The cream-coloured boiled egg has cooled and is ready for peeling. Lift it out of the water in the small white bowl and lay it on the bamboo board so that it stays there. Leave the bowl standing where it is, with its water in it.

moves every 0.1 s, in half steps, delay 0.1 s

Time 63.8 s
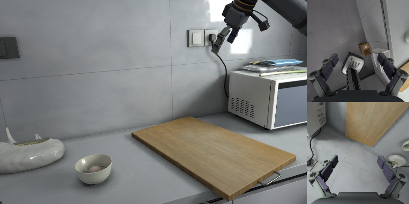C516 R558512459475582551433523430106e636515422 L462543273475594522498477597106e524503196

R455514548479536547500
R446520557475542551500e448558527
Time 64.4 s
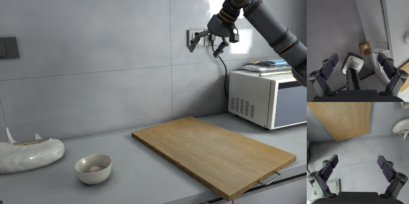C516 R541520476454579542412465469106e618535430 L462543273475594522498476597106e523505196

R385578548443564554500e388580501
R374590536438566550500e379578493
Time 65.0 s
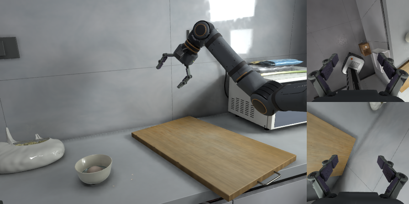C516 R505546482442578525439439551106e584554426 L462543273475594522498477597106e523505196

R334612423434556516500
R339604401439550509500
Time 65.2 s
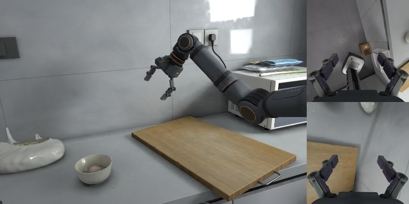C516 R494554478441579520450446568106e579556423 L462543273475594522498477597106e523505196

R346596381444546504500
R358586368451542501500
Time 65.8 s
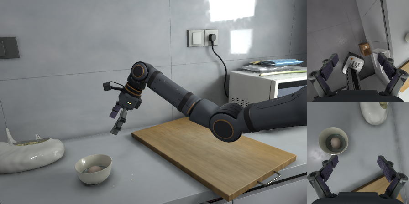C516 R454579442447585502485488598106e548560399 L462543273475594522498477597106e523505196

R438530393479518495500
R455522413484512495500
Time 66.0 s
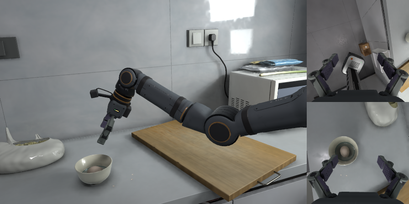C516 R447582432449586500491495599106e544560393 L462543273475594522498477597106e523505196

R471516436489508497500
R484506461495504498500
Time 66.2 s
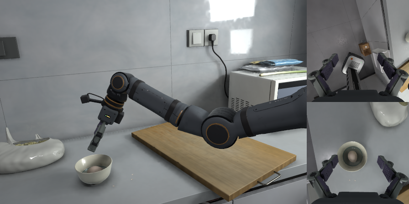C516 R445584426450586498493498600106e542559391 L462543273475594522498477597106e523505196

R494502483 L504498500
hold
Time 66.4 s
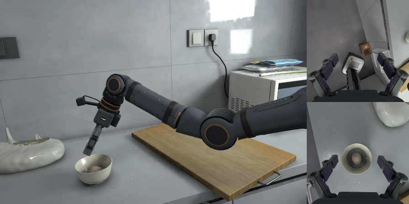C516 R443584423450587498495500600106e541559389 L462543273475594522498477597106e523505196

R503498501
hold
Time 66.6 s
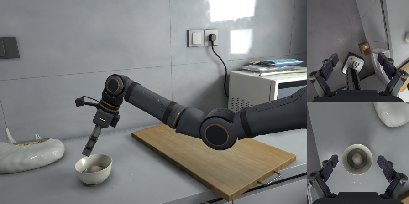C516 R443584423450587498495500600106e541559389 L462543273475594522498477597106e523505196

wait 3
R507496501
hold
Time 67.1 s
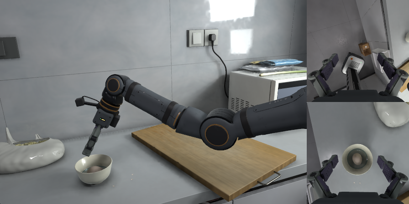C516 R443584423450587498495500600106e541559389 L462543273475594522498477597106e523505196

hold
hold
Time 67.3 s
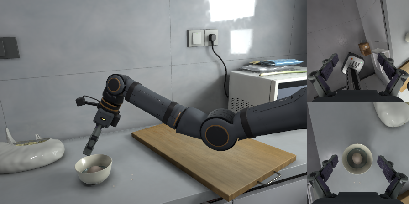C516 R443584423450587498495500600106e541559389 L462543273475594522498476597106e523505196

hold
R504500500500500500460
R504500500500500500460
R507506501500500500460
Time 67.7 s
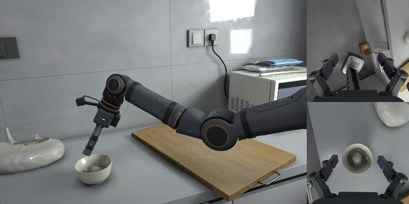C516 R443584423450587498495500600106e541560389 L462543273475594522498477597106e523505196

R507510501500500500460
R509514500500500500460
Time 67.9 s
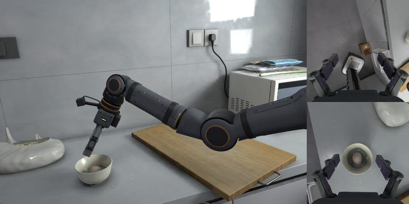C516 R443585423450587498495500600094e541560389 L462543273475594522498477597106e523505196

R509514500498500501471
R509520500
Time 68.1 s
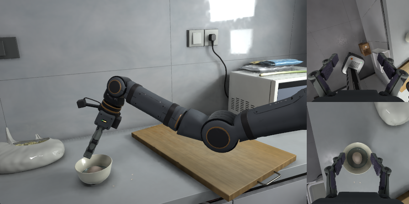C516 R444587423450587498495500600059e542562389 L462543273475594522498477597106e523505196

R509528500
R509546500
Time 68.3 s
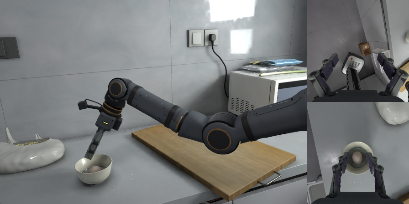C516 R445588423450587497495500600052e542562389 L462543273475594522498477597106e523505196

R506556499
R504562500
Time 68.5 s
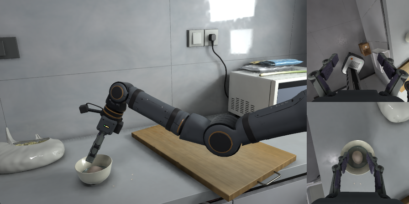C516 R445591423450587497495500600052e543564388 L462543273475594522498476597106e523505196

R502556499
R502546499
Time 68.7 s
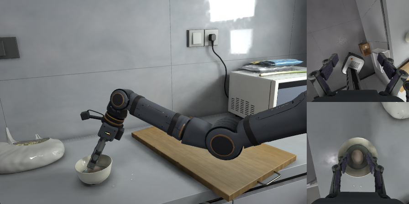C516 R445599423450587497494500600052e544567388 L462543273475594522498476597106e523505196

R504536498
R504526500
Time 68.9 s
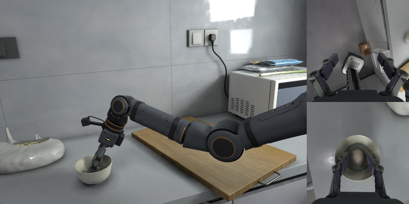C516 R445602423450587497494500600052e545567388 L462543273475594522498476597106e523505196

R504516500
R503510501
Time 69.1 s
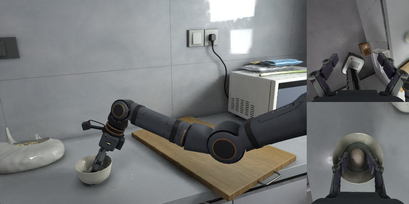C516 R445605423450587497495500600052e545568387 L462543273475594522498477597106e523505196

R503504501
hold
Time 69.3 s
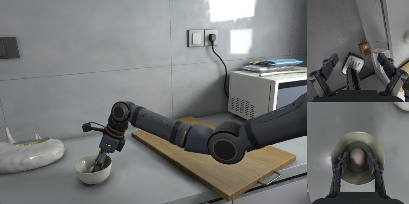C516 R445606423450587497495500600052e545568387 L462543273475594522498477597106e523505196

hold
R504498500500502500488
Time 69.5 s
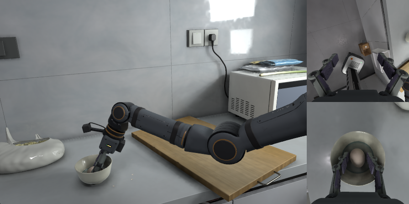C516 R445606423450587497495500600052e545568387 L462543273475594522498477597106e523505196

hold
hold
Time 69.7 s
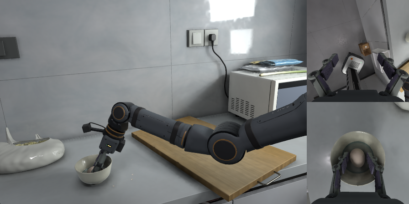C516 R445606423450587497495500600052e545568387 L462543273475594522498477597106e523505196

hold
R502498499500500500495
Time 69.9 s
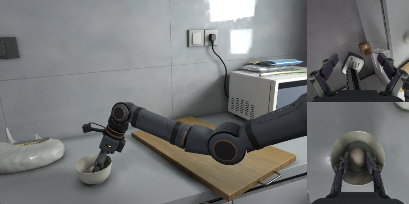C516 R445606423450587497495500600043e545569387 L462543273475594522498476597106e523505196

hold
R503496501
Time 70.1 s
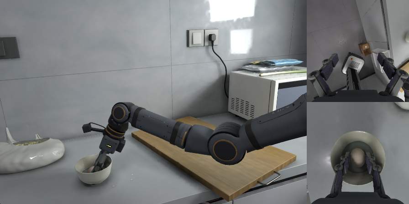C516 R445606423450587497495500600043e545569387 L462543273475594522498476597106e523505196

R503492501
R503484501
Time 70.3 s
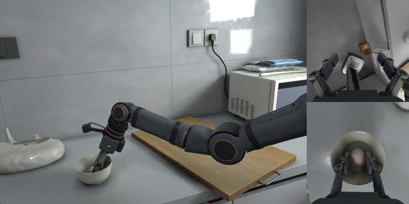C516 R445606423450587497495500600043e545568387 L462543273475594522498476597106e523505196

R503472501
R503454501
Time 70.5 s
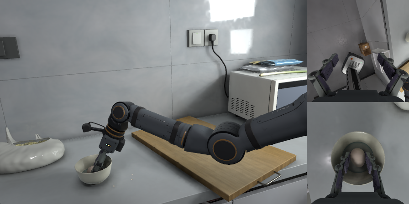C516 R445606423450587497495500600042e545568387 L462543273475594522498477597106e523505196

R503436501
R503426501
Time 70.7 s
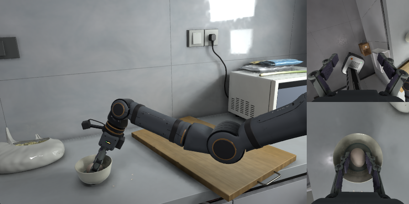C516 R445601423450587497495500600042e544567388 L462543273475594522498477597106e523505196

R503424501
R503434501
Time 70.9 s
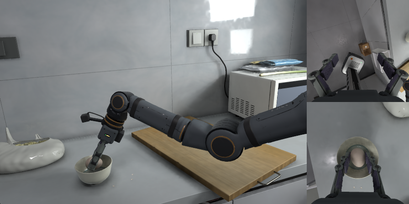C516 R445594423450587498495500600042e543565388 L462543273475594522498477597106e523505196

R503450501
R504470500
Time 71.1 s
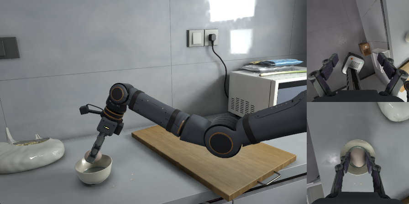C516 R445590423450587498495500600042e543564388 L462543273475594522498477597106e523505196

R503484501
hold
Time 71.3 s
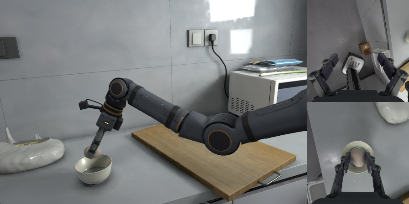C516 R445587423450587497495500600042e542562389 L462543273475594522498476597106e523505196

hold
hold
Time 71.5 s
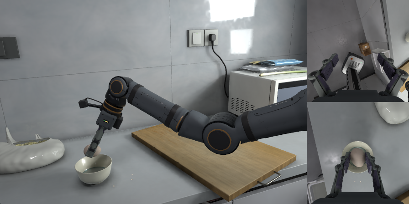C516 R445586423450587497495500600042e542562389 L462543273475594522498477597106e523505196

hold
hold
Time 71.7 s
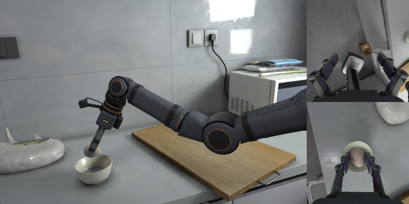C516 R445586423450587497495500600042e542562389 L462543273475594522498477597106e523505196

hold
R513496507500502500500
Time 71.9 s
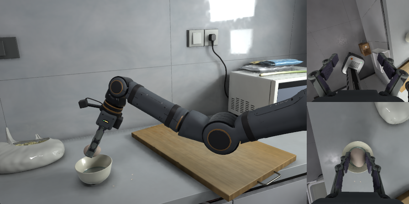C516 R445586423450587497495500600042e542562389 L462543273475594522498477597106e523505196

R525496518500506500500
R548494536500514500500
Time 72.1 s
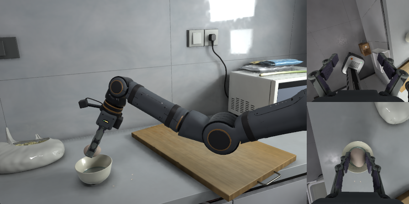C516 R445586423450587498496500600042e542562389 L462543273475594522498477597106e523505196

R568494553500522500500
R586496566500530500500
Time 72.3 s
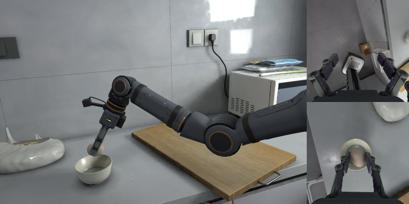C516 R450586427450587500501500600042e546567391 L462543273475594522498476597106e523505196

R595496575500536500500
R599498579500538500500
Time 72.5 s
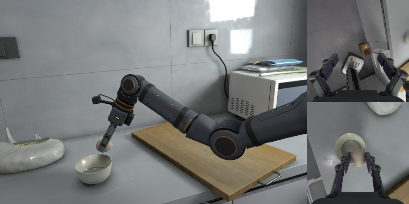C516 R458585433450587505511500599042e552571394 L462543273475594522498476597106e523505196

R602500580499540498500
R602502580499540498500
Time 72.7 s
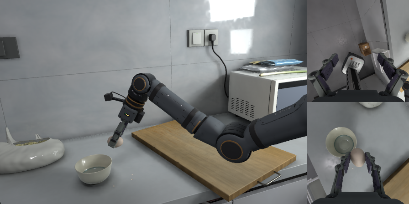C516 R467585440451586511522500597042e558574398 L462543273475594522498476597106e523505196

R602504580499540498500
R602506580499542498500
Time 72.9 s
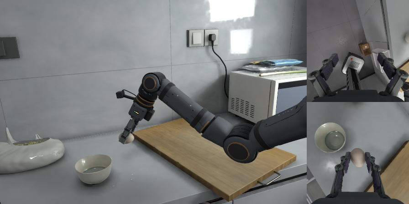C516 R473585445453587516531500595042e561575400 L462543273475594522498476597106e523505196

R602508580500542500500
R601508578500542500500
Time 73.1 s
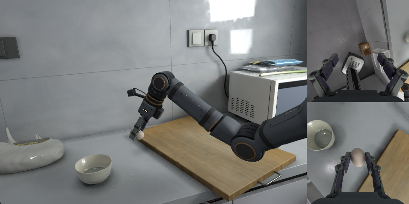C516 R484586454456587523546500589042e572577406 L462543273475594522498476597106e523505196

R601510578500540500500
R601514578499540498500
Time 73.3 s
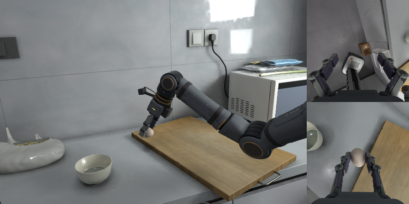C516 R491587460458587527555500584042e576577408 L462543273475594522498476597106e523505196

R601516578499540498500
R600522577499538498500
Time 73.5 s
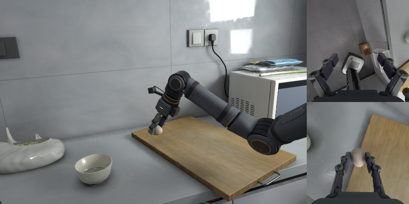C516 R500588467462587532565501576042e584576412 L462543273475594522498476597106e523505196

R596528572502536499500
R584538562502534499500
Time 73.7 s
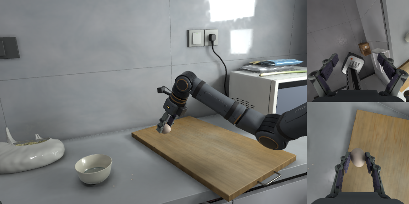C516 R509590474466587536574501568042e592574416 L462543273475594522498476597106e523505196

R570542552502528499500
R546544533500518500500
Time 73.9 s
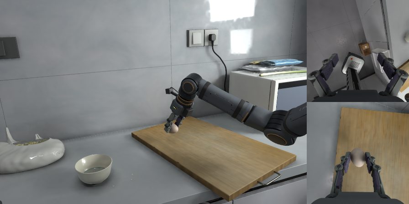C516 R517594480471587540580500559042e598573418 L462543273475594522498476597106e523505196

R524540517500510500500
R511532503
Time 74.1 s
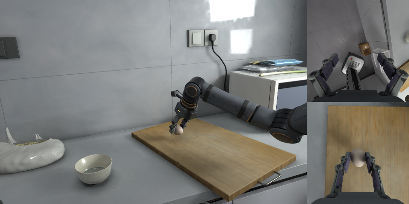C516 R522599484474587541585500553042e603572418 L462543273475594522498477597106e523504196

R504522498
R502512499
